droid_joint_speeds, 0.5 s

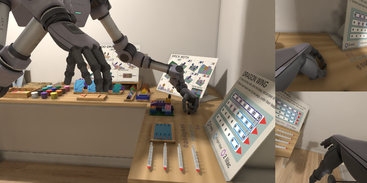R joints 7 24 133 21 -101 16, 451 -331 308, 0 0 -100, 100 0 0, 96, tips 15 -12 123, 26 105 124, 5 106 125, -16 106 122, -40 102 103. L joints 9 32 61 80 -49 -5, 491 413 17, 8 -70 -71, -95 -27 16, 15, tips 15 -26 125, 22 -67 126, 5 -44 74, -11 -40 66, -27 -38 59. Torso joints 633. Base. Camera 797 -720 414, -46 85 -25, 88 48 -1

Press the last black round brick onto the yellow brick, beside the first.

[0.00, 0.01, 0.00, 0.01, 0.00, 0.00, 0.00, 0.000, 0.000, 0.000, 0.000, 0.000, 0.000, 0.000, 0.000, 0.000, 0.000, 0.000, 0.000, 0.000, 0.000, 0.000, -0.18, -0.01, 0.49, -0.65, 0.04, 0.32, 0.85, 0.000, 0.000, 0.000, 0.000, 0.000, 0.000, 0.000, 0.000, 0.000, 0.000, 0.000, 0.000, 0.000, 0.000, 0.000, 0.000, 0.000, 0.000, 0.000]
